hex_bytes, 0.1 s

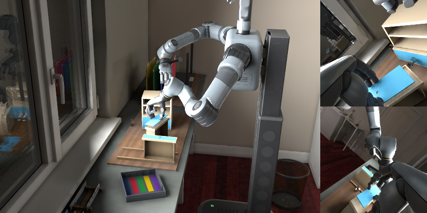R 46 692 1997, 0 97 -26, 0 -26 -97, 72, tips 17 3 124, 28 91 125, 6 91 125, -13 40 66. L -15 803 1858, 0 100 1, 88 1 -47, 32, tips 16 -21 124, 25 -69 125, 6 -71 125, -13 -42 57. Base. Camera 967, 0 37 93, 100 -1 0

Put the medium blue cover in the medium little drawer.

8008008008008008004208008008008008008008008008008008008008068048028087FC811D11800800800800800800800800800800800800800800800
